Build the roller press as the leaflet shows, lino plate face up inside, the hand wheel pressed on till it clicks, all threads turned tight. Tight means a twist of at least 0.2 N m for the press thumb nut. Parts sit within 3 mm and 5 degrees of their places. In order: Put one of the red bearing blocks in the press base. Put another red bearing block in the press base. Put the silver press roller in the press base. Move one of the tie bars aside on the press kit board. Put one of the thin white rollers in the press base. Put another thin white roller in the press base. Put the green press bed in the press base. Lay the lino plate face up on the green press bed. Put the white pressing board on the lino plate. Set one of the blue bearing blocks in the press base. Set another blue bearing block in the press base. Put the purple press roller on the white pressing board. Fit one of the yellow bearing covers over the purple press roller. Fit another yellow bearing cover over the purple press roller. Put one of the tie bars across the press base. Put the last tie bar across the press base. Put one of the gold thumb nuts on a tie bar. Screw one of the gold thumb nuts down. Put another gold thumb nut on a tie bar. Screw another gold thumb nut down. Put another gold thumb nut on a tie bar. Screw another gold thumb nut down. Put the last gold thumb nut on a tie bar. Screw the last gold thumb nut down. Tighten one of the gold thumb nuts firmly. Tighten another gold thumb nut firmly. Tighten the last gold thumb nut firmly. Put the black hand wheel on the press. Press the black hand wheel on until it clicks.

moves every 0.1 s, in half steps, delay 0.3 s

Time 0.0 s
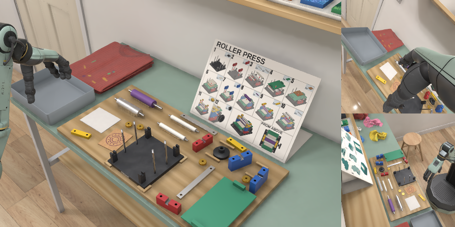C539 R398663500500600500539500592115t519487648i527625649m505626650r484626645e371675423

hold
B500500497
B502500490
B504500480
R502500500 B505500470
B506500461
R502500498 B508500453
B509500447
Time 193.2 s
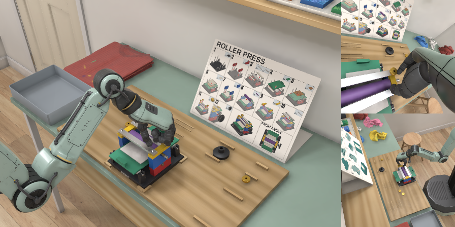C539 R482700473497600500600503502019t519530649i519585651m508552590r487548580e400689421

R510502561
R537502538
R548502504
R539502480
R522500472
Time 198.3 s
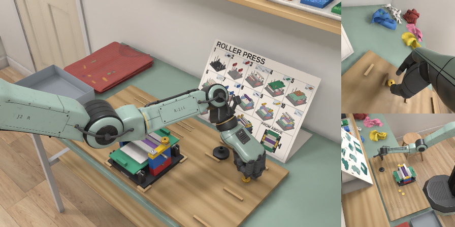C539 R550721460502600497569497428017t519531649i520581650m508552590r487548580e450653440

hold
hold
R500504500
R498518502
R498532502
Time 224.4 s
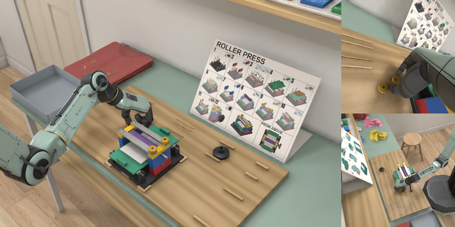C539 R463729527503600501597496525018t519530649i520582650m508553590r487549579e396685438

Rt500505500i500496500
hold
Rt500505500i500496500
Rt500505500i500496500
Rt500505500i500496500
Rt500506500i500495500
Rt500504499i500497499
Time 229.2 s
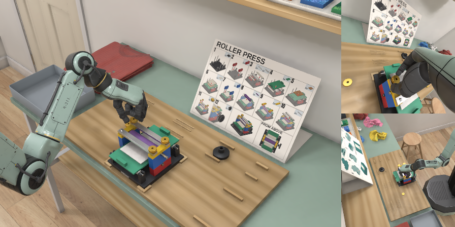C539 R462700503504600500600496501016t519532649i520581650m508553578r487550569e395687432

R492498472500500510500m500502504r500500503
R476498468501500506500m500501502
R460500475499500504500m500500502
R450498494
R452500512m500500501
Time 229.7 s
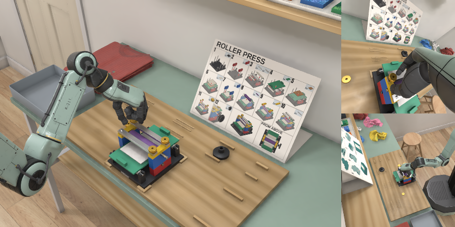C539 R461700499498600500600502501017t519530649i520582650m508552588r487548579e395687431

R464500525
R479500524
R491500512
hold
hold
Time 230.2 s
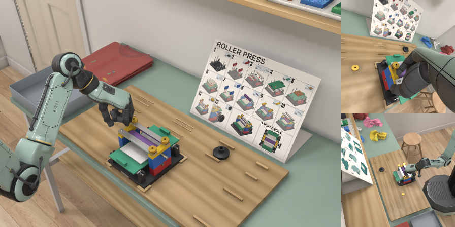C539 R450700499497600500600503501017t519530649i520582650m508552589r487548580e391689429

R512500531
R523500558
R536502540
R546502506
R539500480
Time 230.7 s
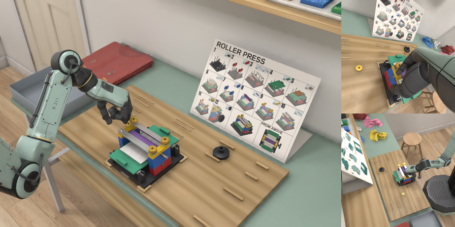C539 R449700503497600500600503501017t519530649i520582650m508552589r487548580e392688432

R523498470
R511500468
R501502467
R490500471i499495499
R480500477i499494499
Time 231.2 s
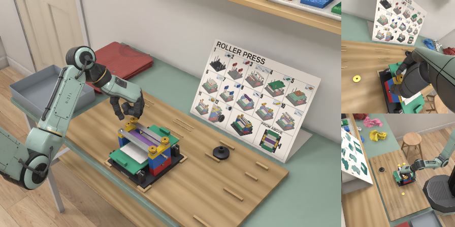C539 R459700506497600500600503502018t519530649i521584651m508552590r487548580e396686435

R471500484i499493499
R465500491i500491499
R458498503
R457498520i501490498
R480500545
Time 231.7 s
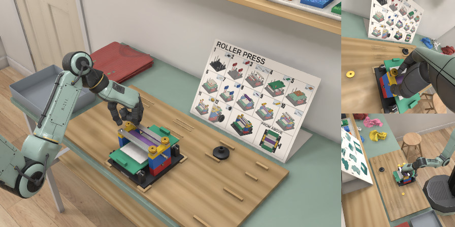C539 R457700499497600500600503501020t519530649i519587651m508552590r487548580e393688430

R510502557i499501500
R535502536i499504501
R546502504i499504501
R539500482
R523500470i500502500
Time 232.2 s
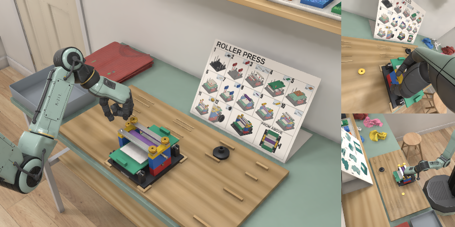C539 R451700507497600500600503501015t519530649i521577649m508552590r487548580e393686435

R512500464i499504500
R502500464
R490500469
R480500477i499495499
R472500486i499494499
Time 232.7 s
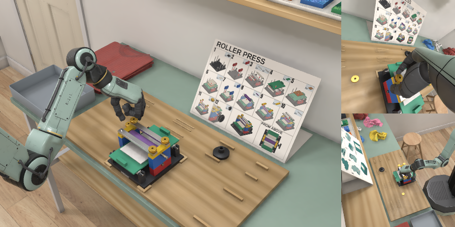C539 R459700504497600500600503502019t519531649i521586651m508552590r487548580e396686434

R465500491i500492499
R458498503i500491499
R457498520i500490499
R480500545i500493499
R510502557i499500500
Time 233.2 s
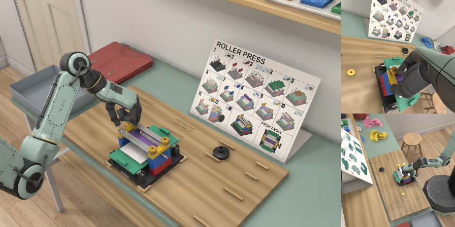C539 R455700498497600500600503501020t519530649i519587650m508552590r487548580e393688430

R535502536i499503500
R546502504
R537500481i500502500
R522498472i500503501
R511500466i499504501
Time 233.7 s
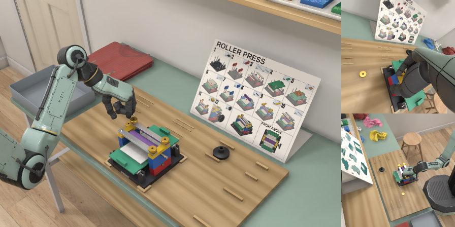C539 R455700508497600499600503501016t519531649i520580650m508552590r487548580e395686437

R502502464i498501500
R491500467i498497499
R481500475i499495499
R472500486i500493499
R465498491i500492499
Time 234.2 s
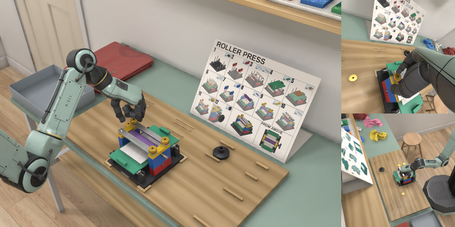C539 R459700501497600500600503501020t519531649i520587651m508552590r487548580e395687432

R458498503
R456498515i501491498
R470498514i500493499
Ri499500500
R498500500i499503501
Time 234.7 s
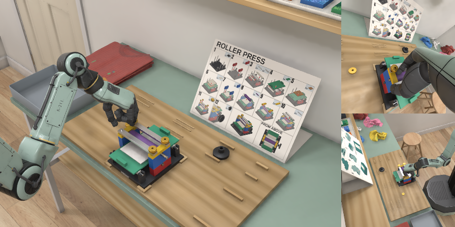C539 R452700499497600500600503501018t519530649i520583650m508552590r487548580e392688429

hold
Ri500502500
hold
hold
hold
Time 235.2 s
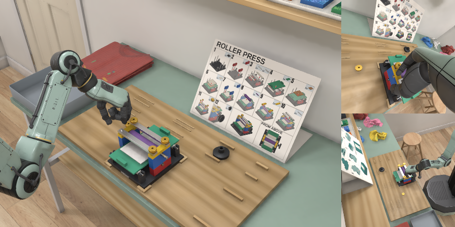C539 R449700500497600500600503501017t519531649i520580650m508552590r487548580e391688430

R500500500
hold
hold
R510500531
R523502556
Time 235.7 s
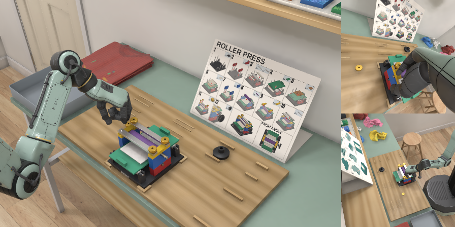C539 R448700500497600500600503501017t519531649i520581650m508552590r487548580e391688430

R537502538
R546502506
R539500482
R523500470
R509502467
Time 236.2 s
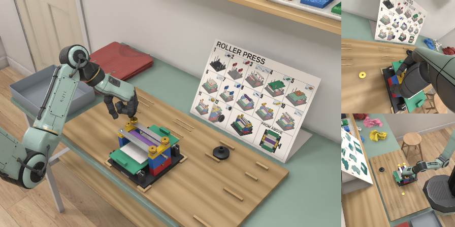C539 R454700508497600499600503501017t519531649i520581650m508552590r487548580e394686436

R501502465i498499500
R490500469
R481500475i499494499
R471500484i500492499
R465500491i500491499
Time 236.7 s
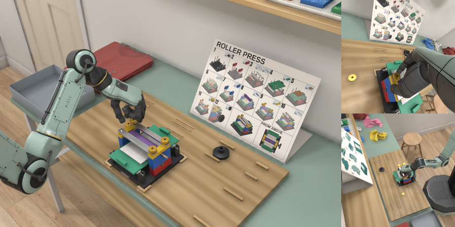C539 R459700502497600500600503502020t519531649i520587651m508552590r487548580e395687433

R458498503i501489498
R457498521i501490498
R480500545
R512502558i499502501
R537502536i499504501
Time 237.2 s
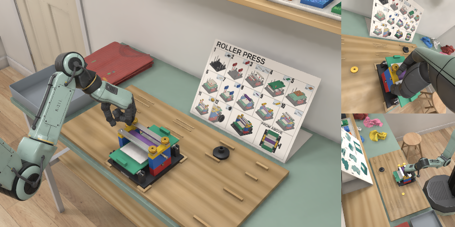C539 R450700500497600500600503501015t519530649i521578649m508552590r487548580e391688430

R546502504i499504501
R537500479i500502500
R522498472
R511500468i499503500
R502502462
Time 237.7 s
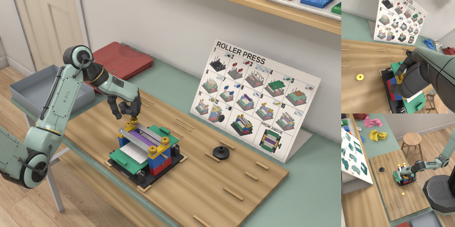C539 R457700507496600499600504501016t519531649i520580650m508552590r487548580e395686437

R491500465i498497499
R481500475i499494499
R470500486i499493499
R465500493i500492499
R458498503i500490499
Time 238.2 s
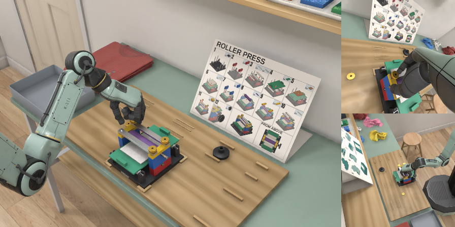C539 R458700500497600500600503501020t519531649i519587651m508552590r487548580e395687432

R457498520i501489498
R480498545
R510502557i500501500
R535502536i499504501
R546502504
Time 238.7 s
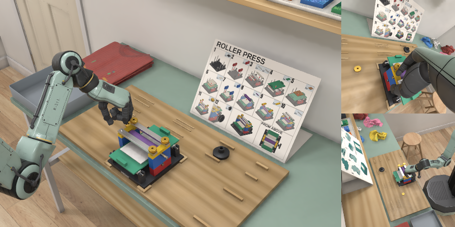C539 R449700501497600500600503501015t519530649i521578649m508552590r487548580e391688430

R539500482
R522500472i500502500
R511500466
R502502462i498501500
R491502465
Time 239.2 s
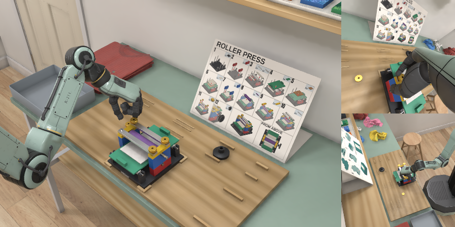C539 R458700507496600500600504502016t519531649i521580650m508552590r487548580e396686436

R481500475i499494499
R470500486i500493499
R465498493i500492499
R458498503i501490499
R456498515i501490498
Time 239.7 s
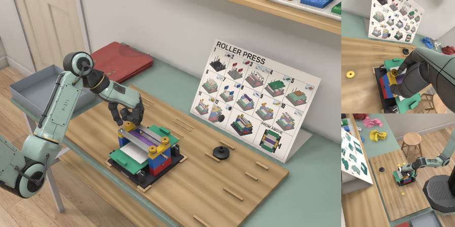C539 R457700499497600500600503501020t519531649i519588651m508552590r487548580e394688431

R470498514i500493498
Ri500501500
Ri499504501
R500500498
hold
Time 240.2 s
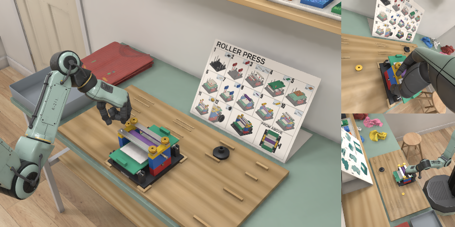C539 R448700501497600500600503501015t519530649i521577649m508552590r487548580e391688430

Ri500501500
R505500517
R517500546
R531502547
R543502519
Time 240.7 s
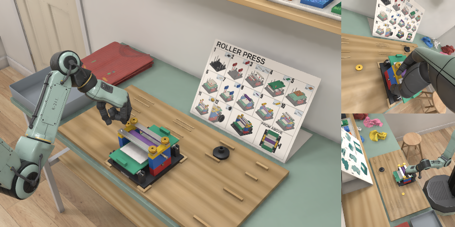C539 R448700501497600500600503501017t519531649i520581650m508552590r487548580e391688430

R542502493
R530500476
R515500468
R507500465
R495500466i498498500
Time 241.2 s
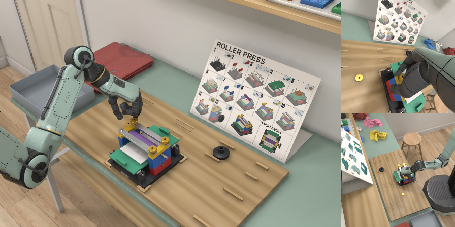C539 R457700507496600500600504501016t519531649i521580650m508552590r487548580e395686436

R483500472i498495499
R476500479i499493499
R470500486i500491499
R462500498i500490498
R455500511i501489498
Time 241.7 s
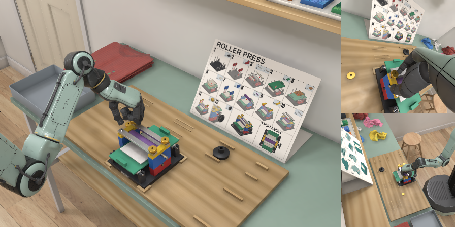C539 R457700499497600500600503501020t519531649i519588651m508552590r487548580e394688430

R467498532
R497500554i500499500
R526502550i499504501
R543502519
R543500491
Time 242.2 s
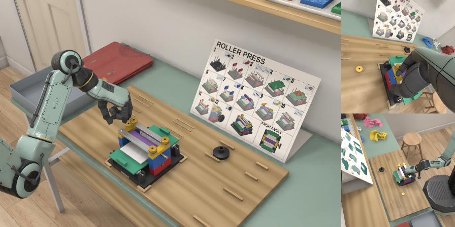C539 R449700503497600500600503501015t519530649i521577649m508552590r487548580e391688431

R530500474
R517500469i499503500
R508502463
R498502463
R486500468
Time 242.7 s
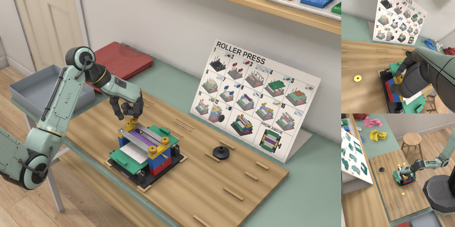C539 R458700506497600500600503502017t519531649i521581650m508552590r487548580e396686436

R477500475i499494499
R474498480i500494499
R465498491i500492499
R454498513i500494499
R461498522i500498500
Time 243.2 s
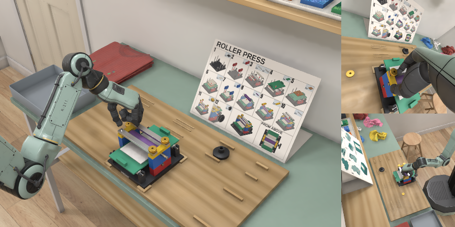C539 R457700498497600500600503501019t519531649i519586650m508552590r487548580e394688430

R481500512i500501500
R495502503i500502501
Ri500502500
hold
hold
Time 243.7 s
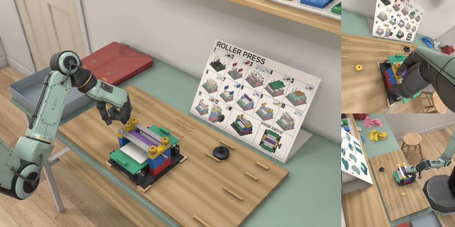C539 R448700501497600500600503501016t519530649i520580650m508552590r487548580e391688430

R500498500
R500492500e500492500
R500482500e500482500
R500470500e500470498
R500458500e500462500
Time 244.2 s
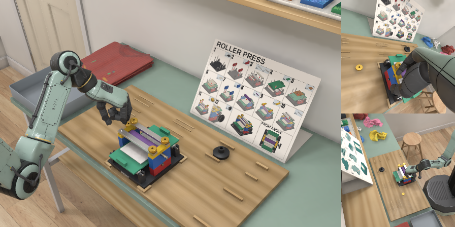C539 R448700501497600500600503501017t519531649i520582650m508552590r487548580e391688430

R500450500e501456504
R500448500e503456505
R500454500e502458502
R500460500e500460500
R500464500e498460498
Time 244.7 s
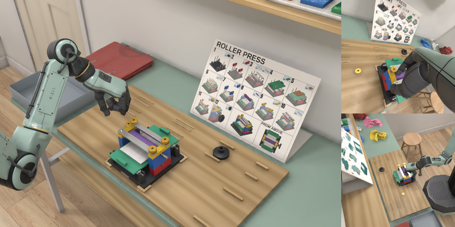C539 R448689501497600500600503501017t519531649i520582650m508552590r487548580e391680430

R500460500e500460498
R500460498e500460498
R500460498e500460498
R500460500e500460500
R500460500e500460500
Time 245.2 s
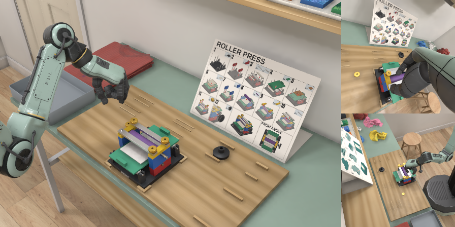C539 R448677501497600500600503501017t519531649i520582650m508552590r487548580e391668431

R500462500e500460498
R500462500e498460498
R500460500e500460498
R500464500e498460498
R500476500e497466493
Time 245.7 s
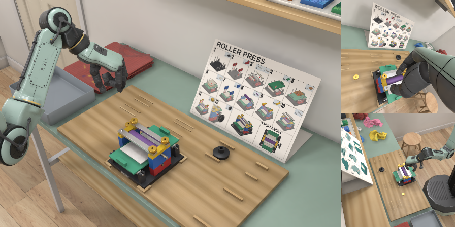C539 R448667501497600500600503501017t519531649i520582650m508552590r487548580e391657431

R500490500
hold
hold
hold
hold
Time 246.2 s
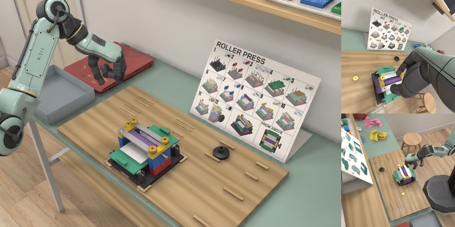C539 R448660500497600500600503501017t519531649i520582650m508552590r487548580e391648430

R500518510
R502540521
R503566533500498498500
R505584542501498496500
R505592546501500496500
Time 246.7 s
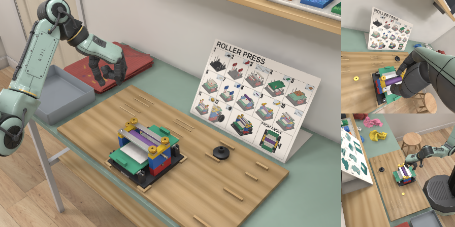C539 R448663502497600500600503501017t519531649i520582650m508552590r487548580e391648430

R505594546501500496500
R504594548503498497500
R504594548503498497500
R505594546503500495500
R506594548
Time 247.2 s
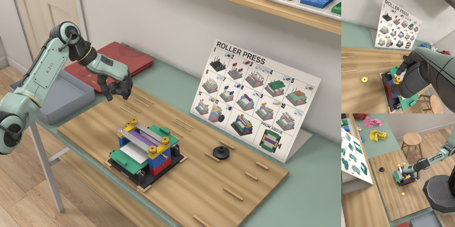C539 R450687514499600499600501502017t519531649i520582650m508552590r487548580e390648431

R505588544503498497500
R503580542501498496500
R503566533
R503550525
R501528515502500498500
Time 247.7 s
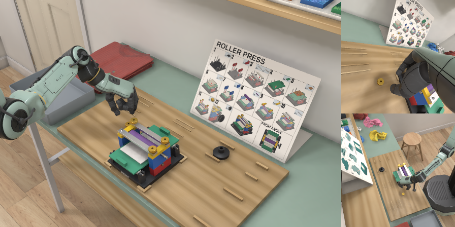C539 R452712526502600499600498503017t519531649i520582650m508552590r487548580e392645440

R501510506
hold
hold
hold
hold
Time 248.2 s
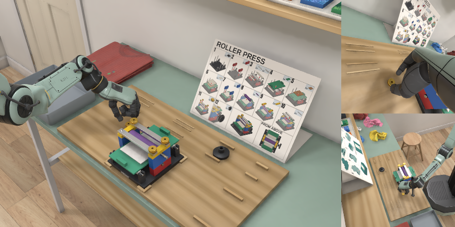C539 R452722531503600499600497503017t519531649i520582650m508552590r487548580e394641448

hold
R502500498
hold
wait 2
R500516500
R500532502
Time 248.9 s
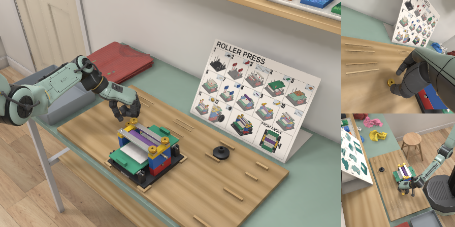C539 R452722531503600500600497503017t519531649i520582650m508552590r487548580e394641448

R500534502502498498500
R498526500
R498514498500500500500
hold
Rt501500500
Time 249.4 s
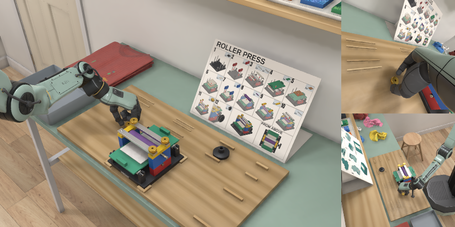C539 R452728531504600500600496504017t519531649i520582650m508552590r487548580e394640450

hold
Rt501502500
Rt501505500i500496500
hold
Rt500505500
Rt500505500i500496500
Rt500505500
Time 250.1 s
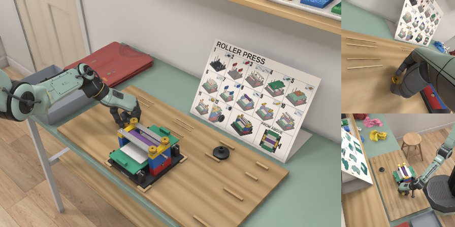C539 R452728531503600500600497504014t519533649i520580650m508552590r487548580e395639450

Rt500506499i500496500
Rt500504499i500498500
Rt501508497i501493498m500500497r500501497
Rt501512496i502488496m500499496r500500496
Rt501513496i502488496
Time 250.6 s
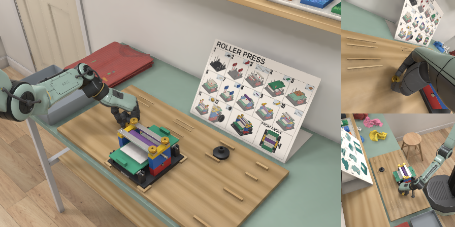C539 R452728531503600500600497504009t519537649i521577650m508552590r487548580e395639450

Rm500500496r500500497
R500498500m500500496r500500497
R502484500m500500496r500500497
R502464500m500500496r500501497
R500438500t502513497m500500496r500501497
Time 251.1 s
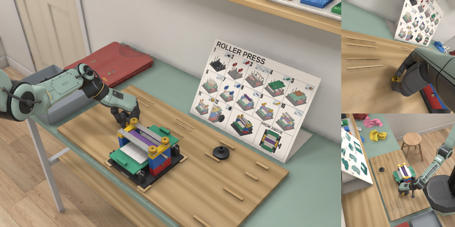C539 R452729531504600500600496504007t519538648i521575650m508552584r487548575e395639450

R498418498
R499410487m500501497r500501497
R501414474
R502428451
R503440427m500501498r500502498
